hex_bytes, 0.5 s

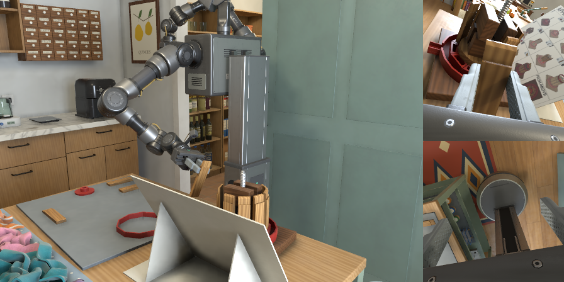R -230 41 2069, 0 100 0, 71 0 71, 110. L -34 377 1196, 56 24 -79, -75 -26 -61, 33. Base. Camera 563, 0 22 97, 100 0 0

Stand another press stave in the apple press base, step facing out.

80080080080080080000095B7F8BA27A1A62A95C92800800800
